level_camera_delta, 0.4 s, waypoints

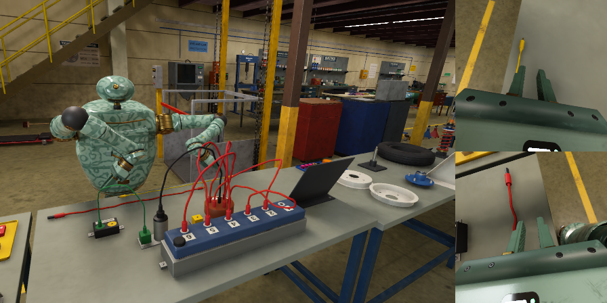R -517 552 1087, -60 71 -36, -50 1 86, 23. L -17 550 1372, 62 71 35, 49 0 -87, 22. Base. Camera 627, 2 31 95, 100 -6 0

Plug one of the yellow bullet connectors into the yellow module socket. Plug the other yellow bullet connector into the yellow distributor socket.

R500500500 L500500500500500500500 B494515500
